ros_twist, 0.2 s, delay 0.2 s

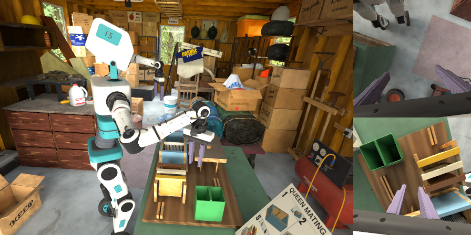R 316 -603 181, 1 2 -100, -55 83 1, 34. L 439 199 267, 0 0 -100, 0 100 0, 128. Base. Camera -101 -1201 689, 42 83 -37, 90 -44 5

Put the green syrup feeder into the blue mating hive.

right_twist: {linear: {x: -0.015, y: -0.185, z: -0.020}, angular: {x: 0.02, y: -0.01, z: 0.68}}
right_gripper: {position: 0.034}
left_twist: {linear: {x: 0.000, y: 0.000, z: 0.000}, angular: {x: 0.00, y: 0.00, z: 0.00}}
left_gripper: {position: 0.128}
cmd_vel: {linear: {x: 0.000, y: 0.000}, angular: {z: 0.00}}
